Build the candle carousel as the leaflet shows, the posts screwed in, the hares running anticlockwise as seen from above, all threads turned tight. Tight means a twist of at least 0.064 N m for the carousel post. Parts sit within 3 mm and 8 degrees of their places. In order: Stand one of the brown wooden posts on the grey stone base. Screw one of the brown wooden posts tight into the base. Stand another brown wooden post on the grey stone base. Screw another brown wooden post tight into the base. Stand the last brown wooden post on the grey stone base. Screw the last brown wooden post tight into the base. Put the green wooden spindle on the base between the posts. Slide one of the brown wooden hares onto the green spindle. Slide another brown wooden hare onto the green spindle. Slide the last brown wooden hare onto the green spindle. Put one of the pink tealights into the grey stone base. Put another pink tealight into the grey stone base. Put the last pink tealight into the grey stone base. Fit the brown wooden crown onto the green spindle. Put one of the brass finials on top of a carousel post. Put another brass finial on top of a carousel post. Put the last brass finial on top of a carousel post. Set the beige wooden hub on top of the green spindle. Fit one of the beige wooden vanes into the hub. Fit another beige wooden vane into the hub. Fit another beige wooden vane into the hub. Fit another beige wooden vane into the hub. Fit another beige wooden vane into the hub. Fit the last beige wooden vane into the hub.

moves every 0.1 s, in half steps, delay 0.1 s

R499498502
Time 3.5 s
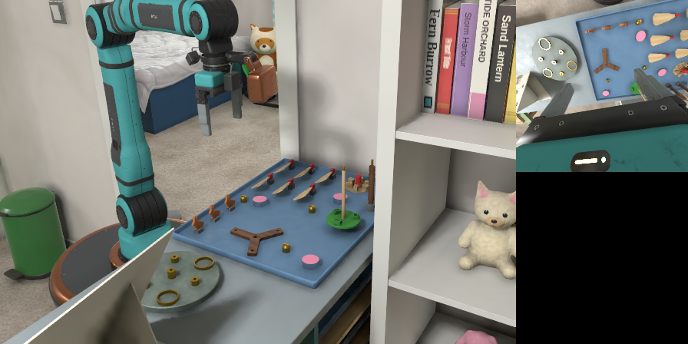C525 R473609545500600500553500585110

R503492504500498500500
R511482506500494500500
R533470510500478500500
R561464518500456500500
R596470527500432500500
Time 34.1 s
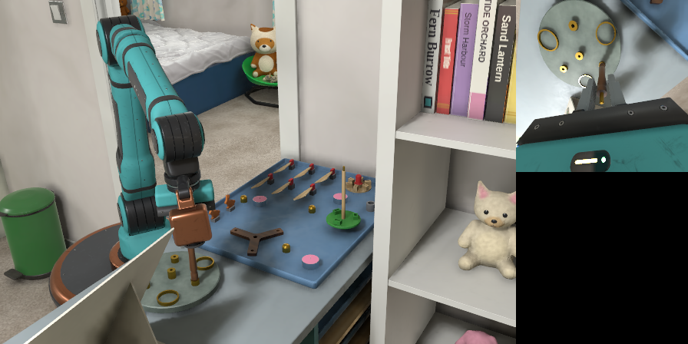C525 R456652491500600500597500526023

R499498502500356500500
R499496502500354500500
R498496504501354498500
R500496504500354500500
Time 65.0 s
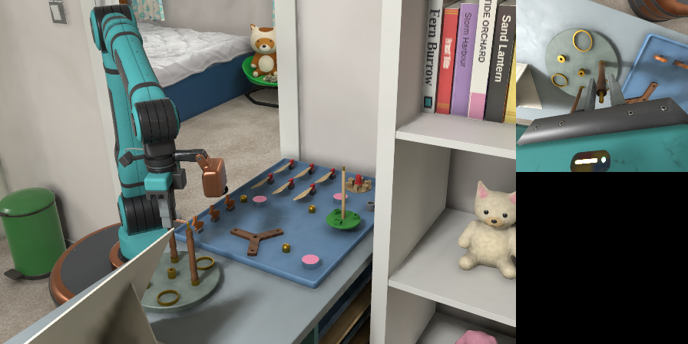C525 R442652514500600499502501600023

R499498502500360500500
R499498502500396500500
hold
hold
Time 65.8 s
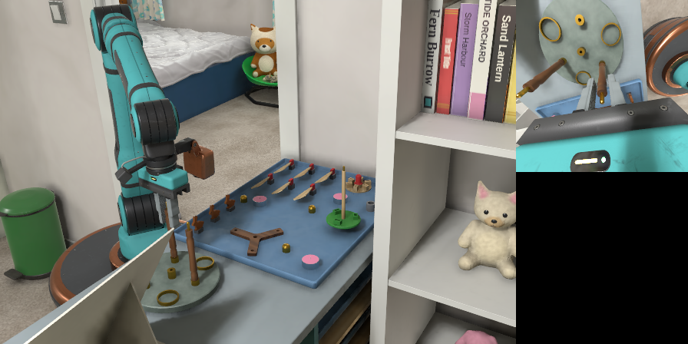C525 R442652513500600500425500566023

R499498502500500500500
R499498502500500500477
hold
hold
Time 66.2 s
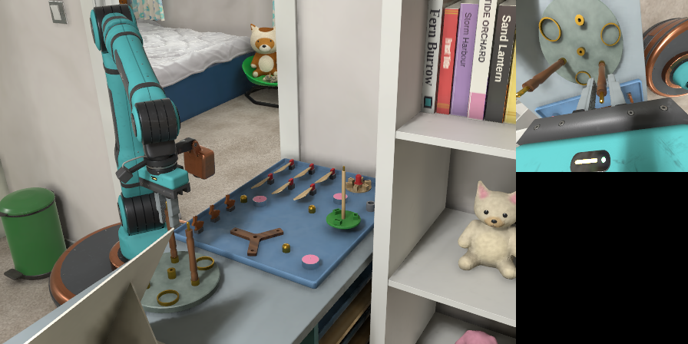C525 R442652514500600500425500566017

hold
R499496502500520500500
R499496502500564500500
R499496502500608500500
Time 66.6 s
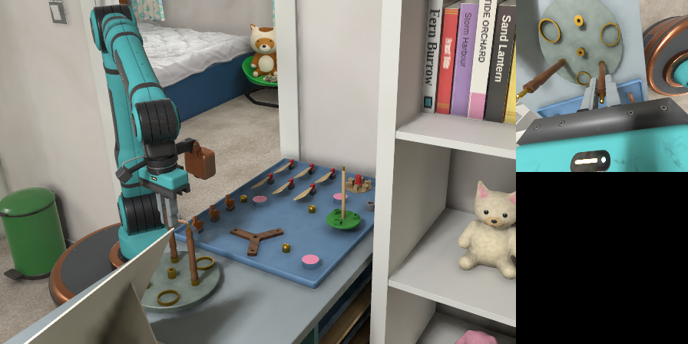C525 R442652513500600500429500570014

R499496502500634500500
R499496502500642500500
R499496502498644499500
R499496502498646499500
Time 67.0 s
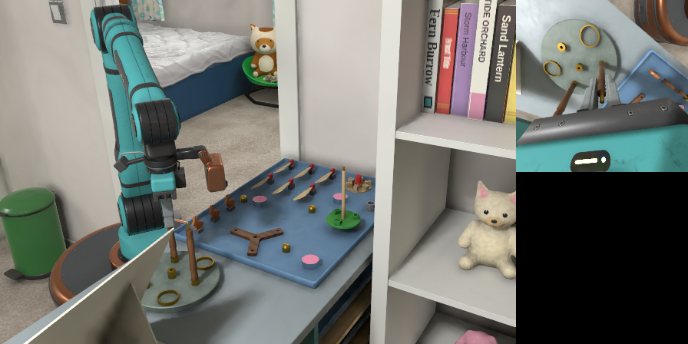C525 R442652513500600500484500599014

R499496502498646499500
R499496502500646500500
R499496502500644500500
R499496502500644500500
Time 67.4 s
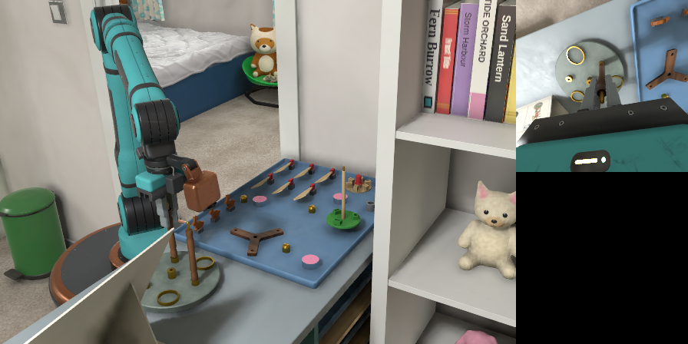C525 R442652513500600500571500571014

R499498502500646500500
R501498503500646500500
R501498503500646500500
R499498502500644500500
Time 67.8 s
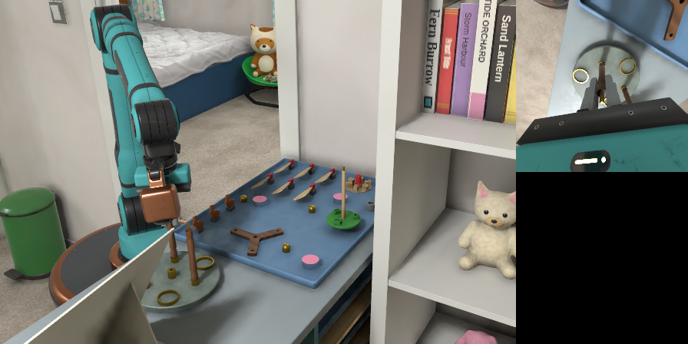C525 R442652513500600500600500494014

R499498502500644500500
R499498502500644500500
R499498502500646500500
R499498502500646500500
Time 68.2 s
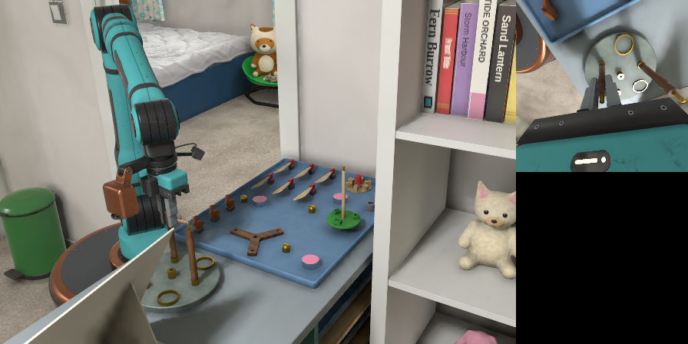C525 R442652513500600500563500422014

R499498502500646500500
R499498502500646500500
R499498502500644500500
R499498502500644500500
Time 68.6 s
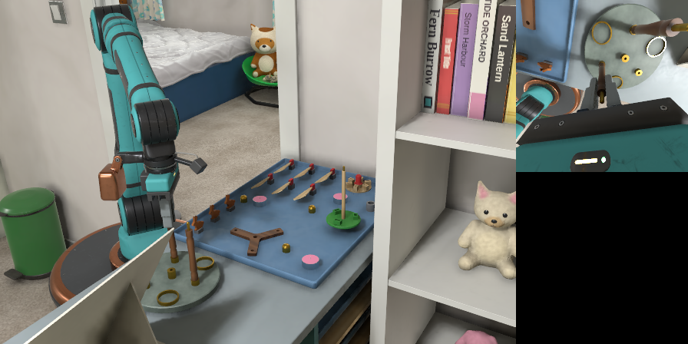C525 R442652513500600500484500401014

R499498502500644500500
R499498502500624500500
R499498502500582500500
hold
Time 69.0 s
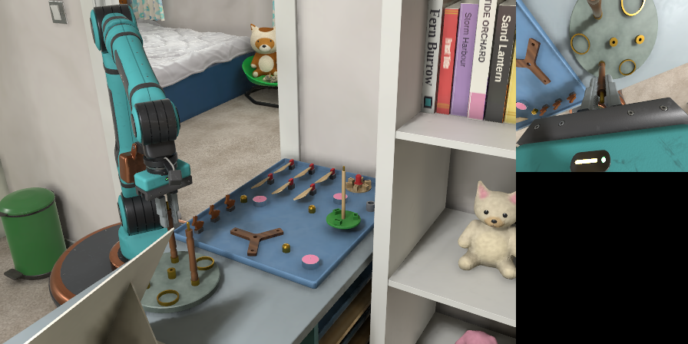C525 R442652513500600500419500441014

hold
hold
hold
R499498502500500500510
R499498502500500500509
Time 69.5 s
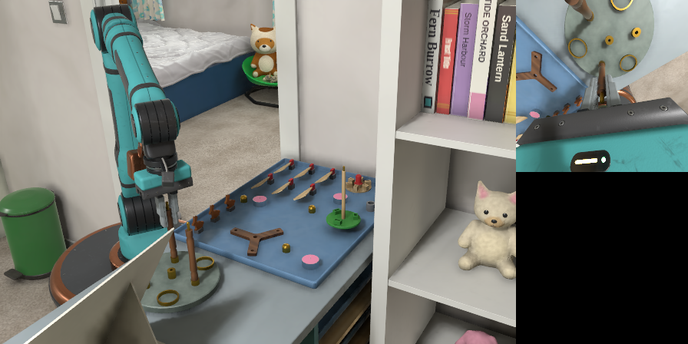C525 R442652513500600500414500449014

hold
R500496504
R500496504500494500500
R500496504500458500500
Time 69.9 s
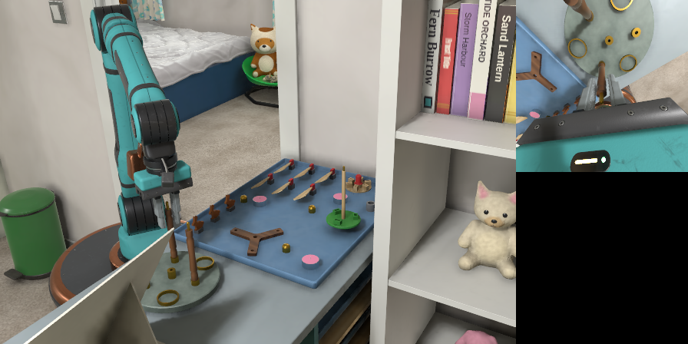C525 R442652513500600500414500449023

R499498502500412500500
R499498502500376500500
R499498502500360500500
R501496503500356500500
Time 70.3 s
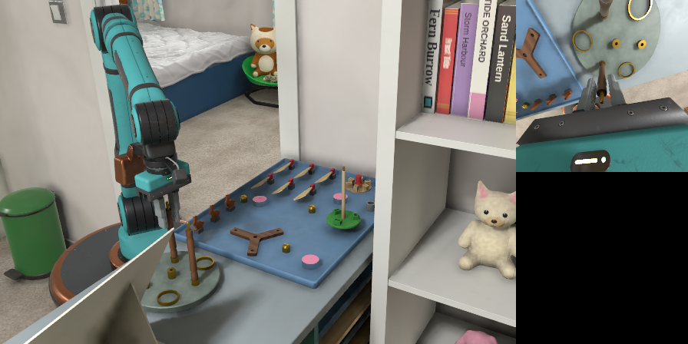C525 R442652513500600500439500421023

R501496503498354499500
R501496503498354499500
R498498504498354499500
R498498504498356499500
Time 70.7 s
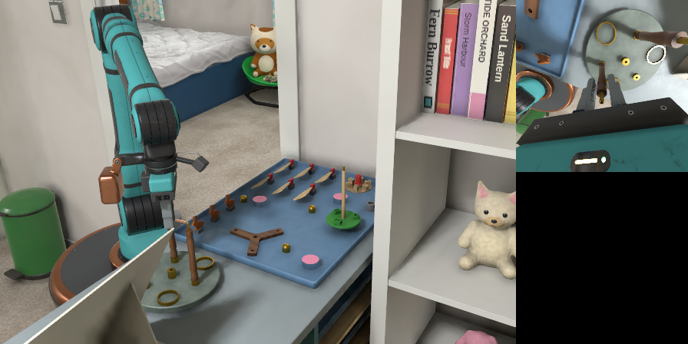C525 R442652513500600500508500400023

R499498502498356499500
R499496502498356499500
R499496502499354502500
R498496504499354502500
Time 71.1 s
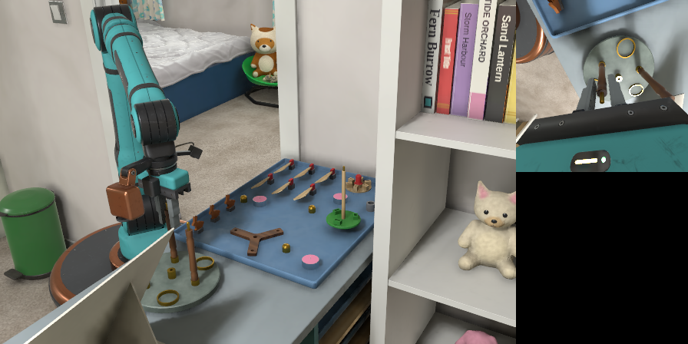C525 R442652513500600500585500447023

R501498503500354500500
R501498503500356500500
R499498502501356498500
R499496502499356497500
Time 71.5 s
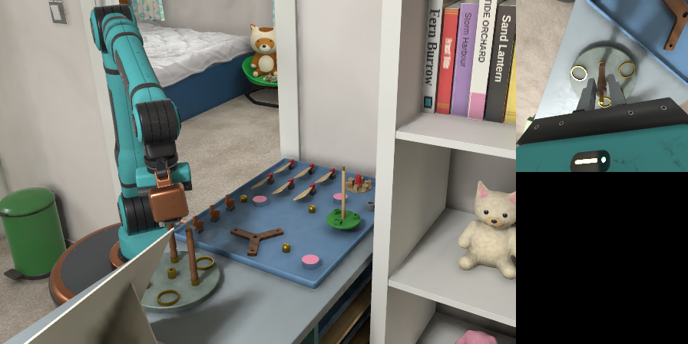C525 R442652513500600500596500528023

R498496504501354498500
R498496504500354500500
R499498502500354500500
R499498502500356500500
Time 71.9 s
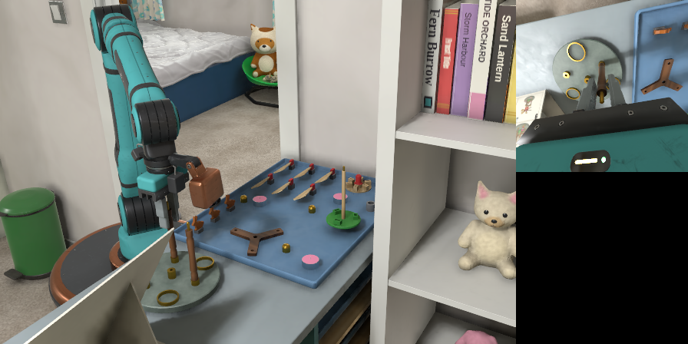C525 R442652514500600500553500585023

R499498502500356500500
R499498502500354500500
R501496503500360500500
R501496503500396500500
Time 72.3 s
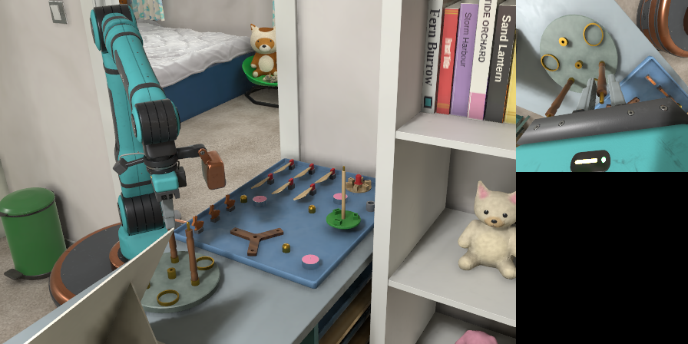C525 R442652514500600500462500593023

R501496503500442500500
R499498502
hold
hold
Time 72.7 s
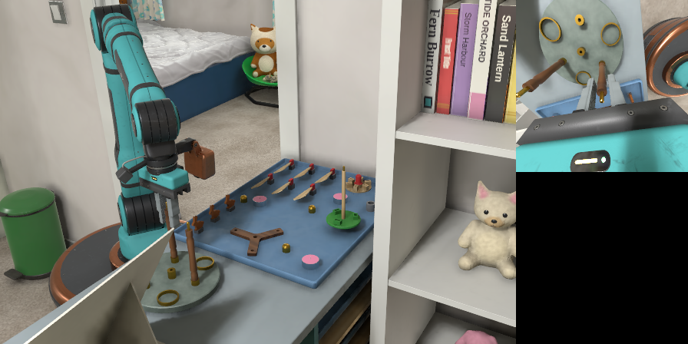C525 R442652514500600500425500566023

hold
R498496504500500500477
hold
hold
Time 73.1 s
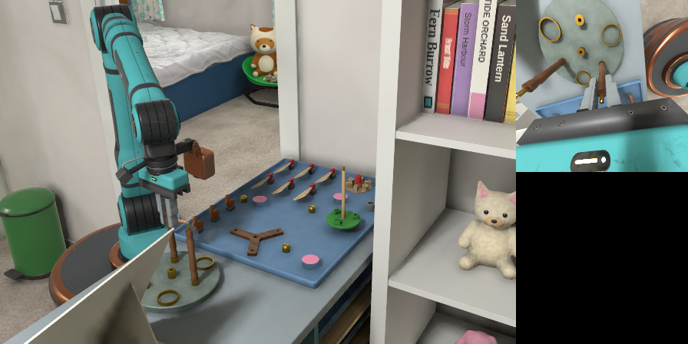C525 R442652513500600500425500566015

hold
R501496503500522500500
R501496503500566500500
R501498503500608500500
R499498502500634500500
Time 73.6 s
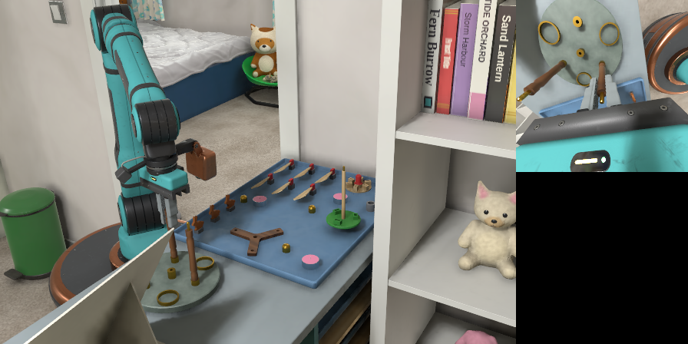C525 R442652513500600500433500574014

R499498502500642500500
R499498502500644500500
R499498502500644500500
R499498502500646500500
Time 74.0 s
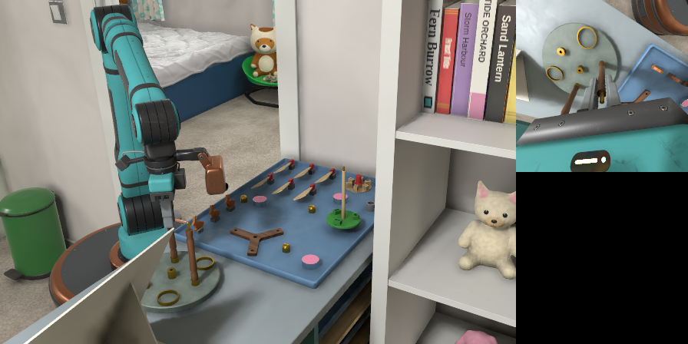C525 R442652513500600500505500600014

R501498503498646499500
R501498503498646499500
R501498503500644500500
R499498502500644500500
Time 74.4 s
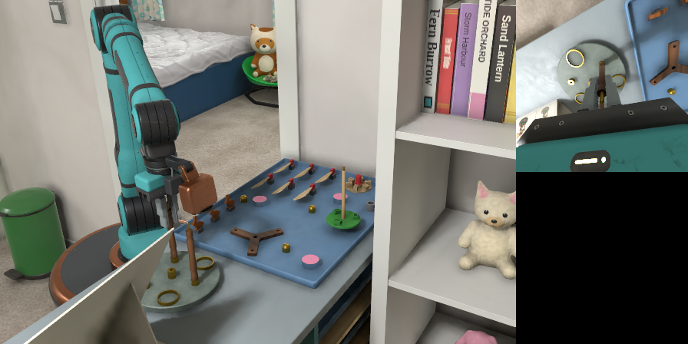C525 R442652514500600500578500563014

R499498502500646500500
R499498502500646500500
R499498502500646500500
R499498502500644500500
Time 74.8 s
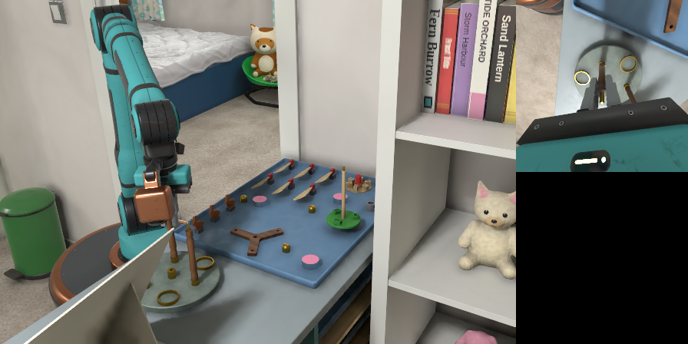C525 R442652513500600500599500484014

R499498502500644500500
R499498502500646500500
R499498502500646500500
R499498502500646500500
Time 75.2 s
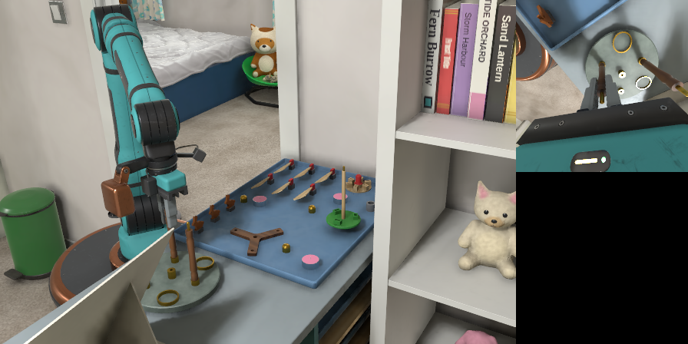C525 R442652513500600500554500416014

R499498502500644500500
R499498502500644500500
R499498502500644500500
R499498502500646500500
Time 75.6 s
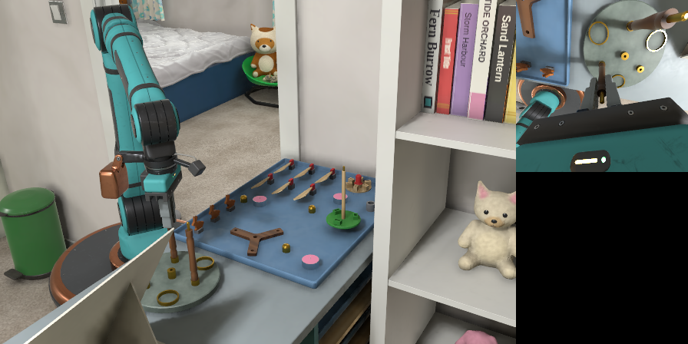C525 R442652513500600500474500403014

R499498502500624500500
R499498502500580500500
R499498502500538500500
hold
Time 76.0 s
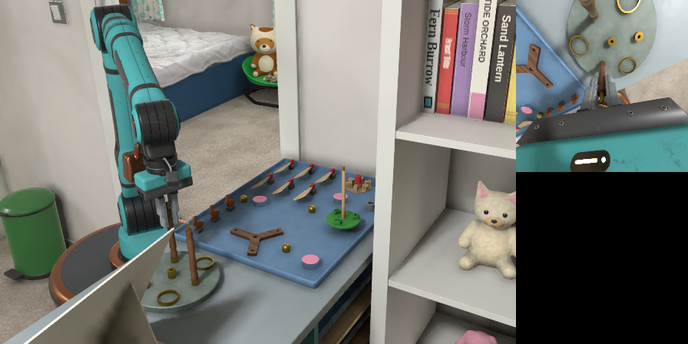C525 R442652513500600500417500445014

hold
hold
R498498504500500500510
R498498504500500500509
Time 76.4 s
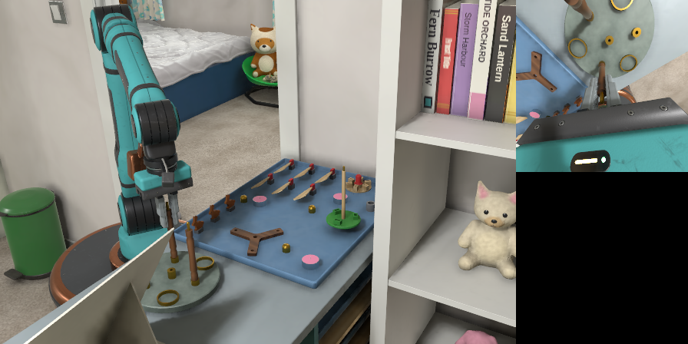C525 R442652513500600500414500449014

hold
R501496503
R501496503500494500500
R501496503500458500500
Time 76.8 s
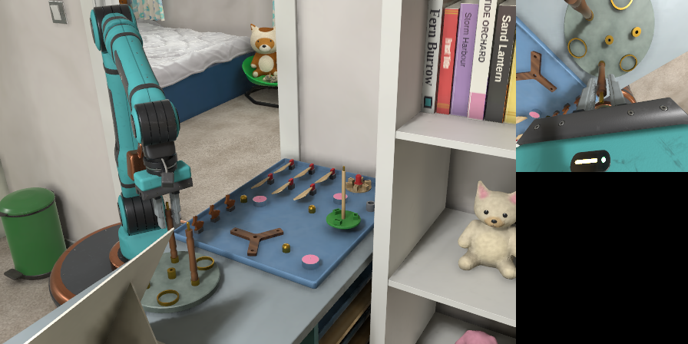C525 R442652514500600500414500449023

R499498502500412500500
R499498502500376500500
R499498502500360500500
R501496503498356499500
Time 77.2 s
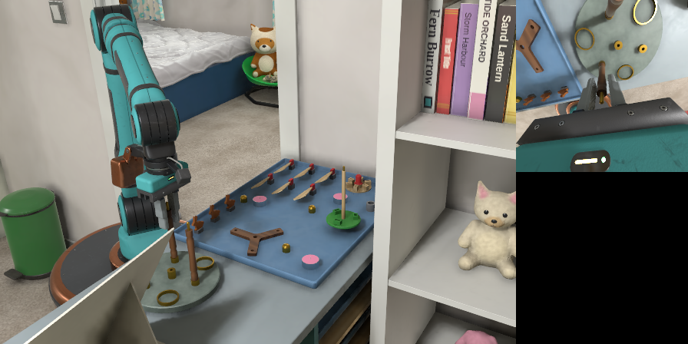C525 R442652513500600500448500415023

R501496503498354499500
R498496504498354499500
R498498504499354502500
R498498504499356502500
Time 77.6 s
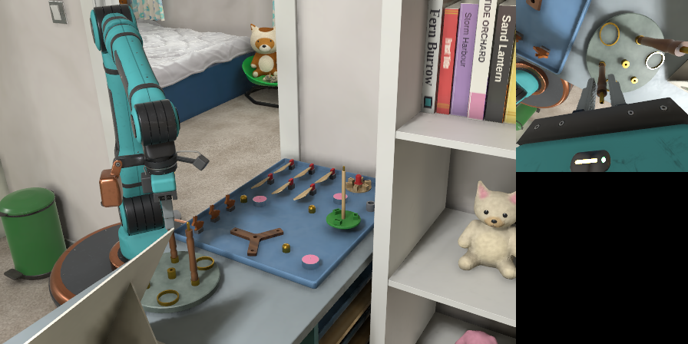C525 R442652513500600500528500404023

R501498503498356499500
R499498502498356499500
R499496502498354499500
R499496502500354500500
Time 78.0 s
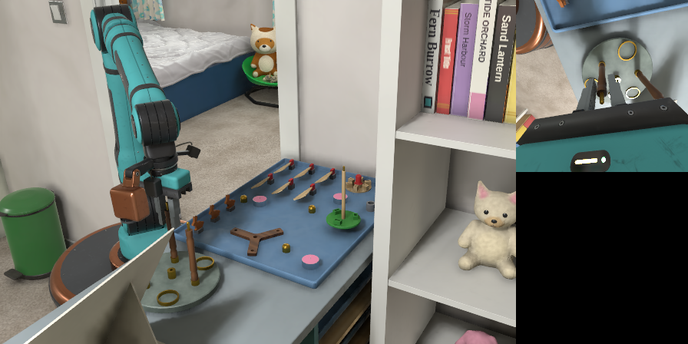C525 R442652513500600500590500456023

R501496503500354500500
R499498502500356500500
R498498504500356500500
R498498504500354500500
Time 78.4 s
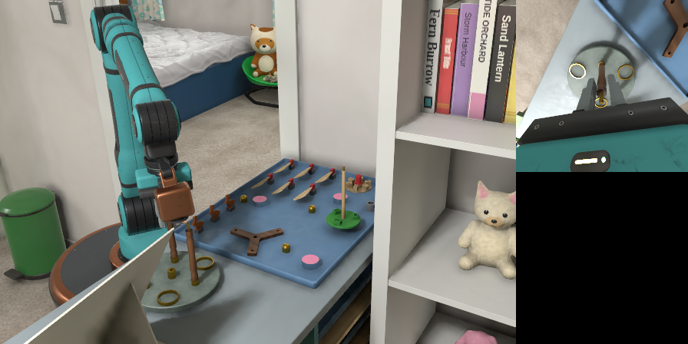C525 R442652513500600500593500538023

R499496502500354500500
R499496502501354498500
R499496502501356498500
R499498502501356498500
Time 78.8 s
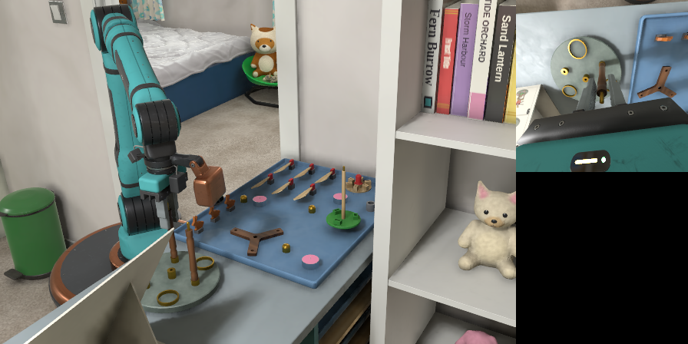C525 R442652513500600500543500590023

R501498503500356500500
R501498503500354500500
R501498503500360500500
R499498502500396500500
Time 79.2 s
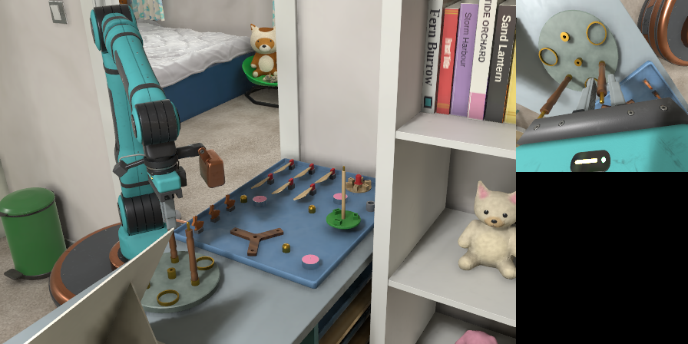C525 R442652514500600500453500588023

R499498502500442500500
hold
hold
hold
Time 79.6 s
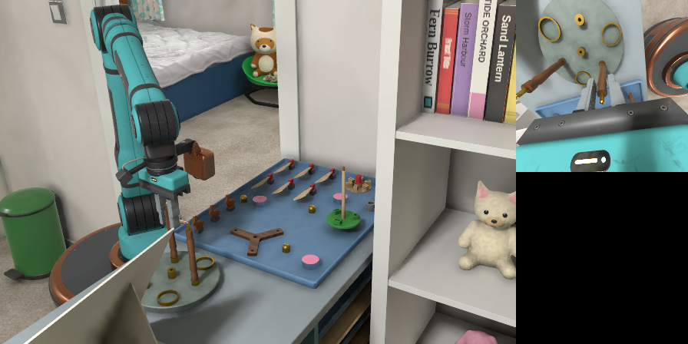C525 R442652513500600500425500566023

hold
R498496504500500500477
hold
hold
hold
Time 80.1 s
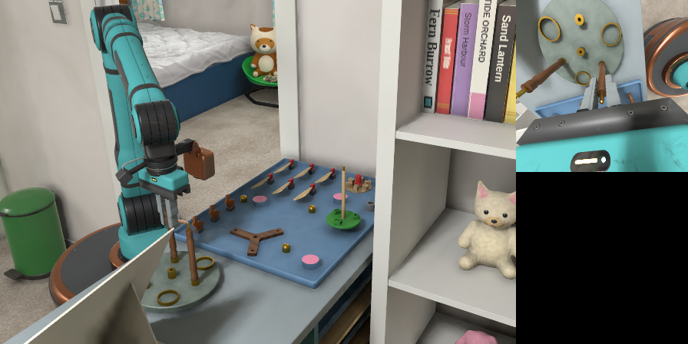C525 R442652514500600500425500566014

R499496502500522500500
R499496502500566500500
R499496502500608500500
R499496502500634500500
R499496502500642500500
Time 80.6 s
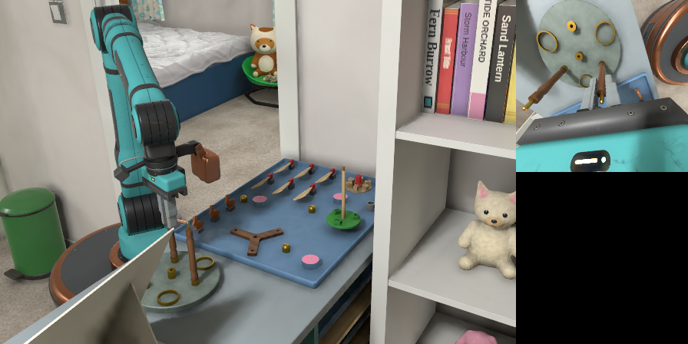C525 R442652513500600500447500585014

R499496502500644500500
R499496502500644500500
R499496502500646500500
R498496504500646500500
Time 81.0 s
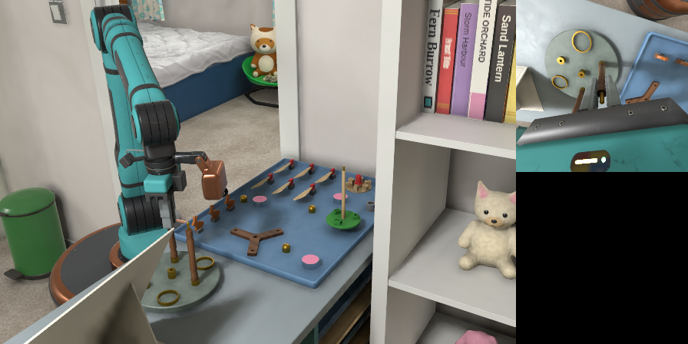C525 R442653513500600500526500597014

R498498504500646500500
R498498504500644500500
R499498502500644500500
R501498503500644500500
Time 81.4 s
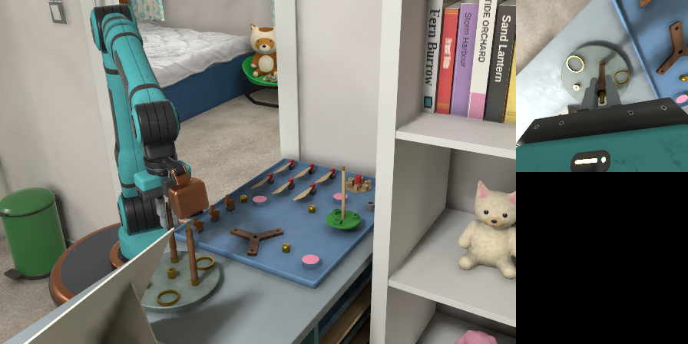C525 R442653513500600500589500545014

R501498503500646500500
R501498503500646500500
R499498502500646500500
R499498502500644500500
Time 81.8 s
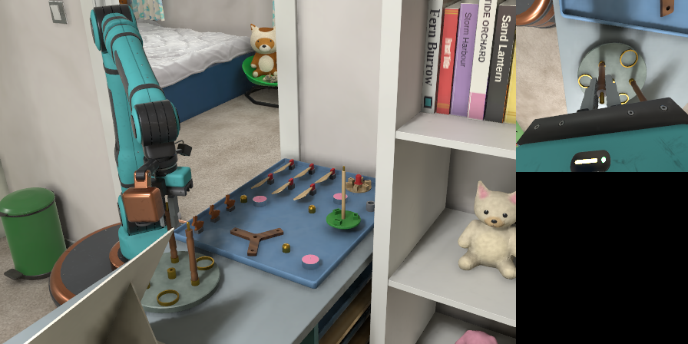C525 R442653513500600500593500464014

R499498502500644500500
R499498502500646500500
R501498503500646500500
R501498503500646500500
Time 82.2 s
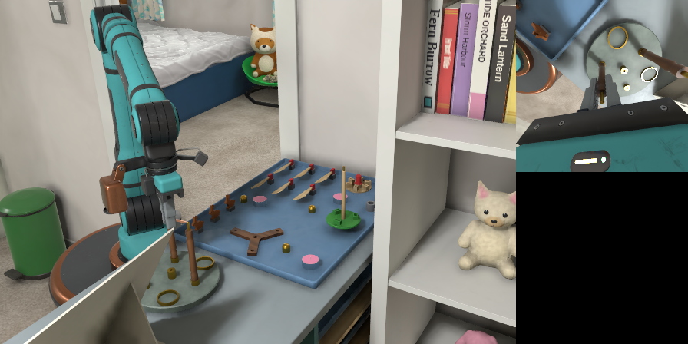C525 R442653513500600500536500407014

R501498503500644500500
R499498502500644500500
R499498502500646500500
R499498502500624500500
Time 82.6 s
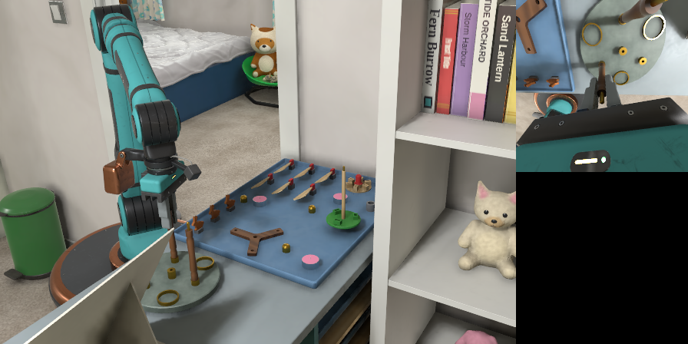C525 R442653513500600500455500411014

R499498502500580500500
hold
R499498502500512500500
hold
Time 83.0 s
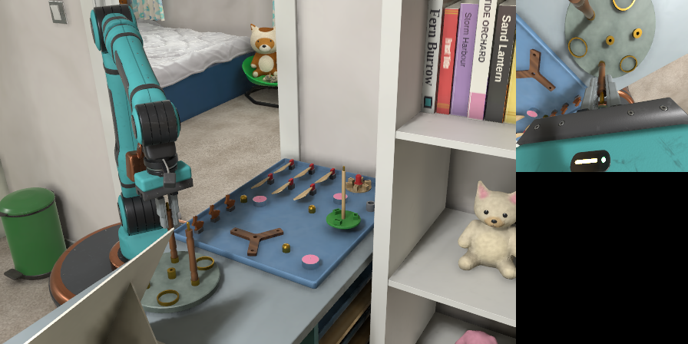C525 R442653513500600500415500448014

hold
hold
R499498502500500500510
R499498502500500500509
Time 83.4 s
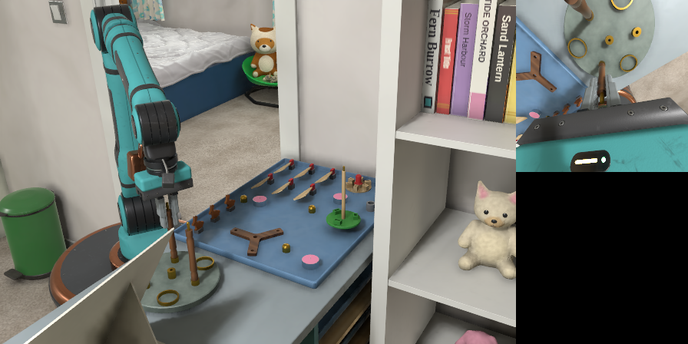C525 R442653513500600500414500449014

R501496503500494500500
R500496504498458499500
R500496504498412499500
R498498504500376500500
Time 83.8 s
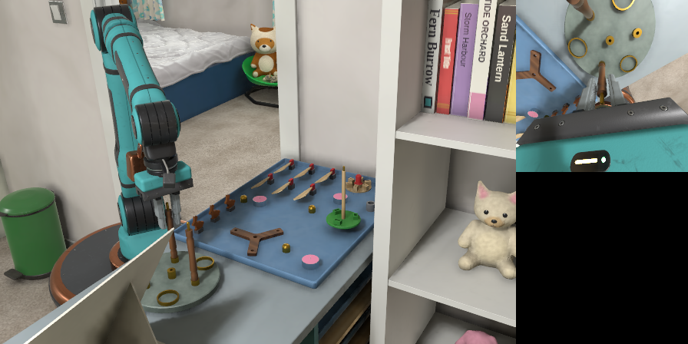C525 R442653513500600500417500445023

R499498502500360500500
R499498502500356500500
R499496502500354500500
R499496502498354499500
